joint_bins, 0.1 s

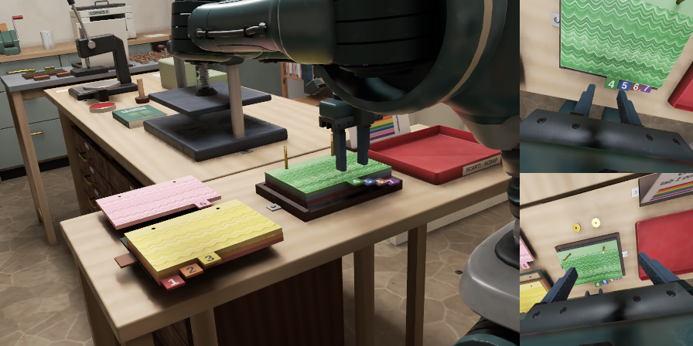R joints 113 35 -118 91 -72 76 58, 504 -187 207, 1 -1 -100, -15 -99 0, 110. L joints 87 1 -102 94 -94 78 -95, 359 -80 94, 0 0 -100, -16 -99 0, 40. Torso joints 450. Base. Camera -252 615 423, 74 -58 -35, -64 -77 -8

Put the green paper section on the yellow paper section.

128 128 128 128 128 128 128 254 128 126 128 126 128 128 128 93 128 128 128 128
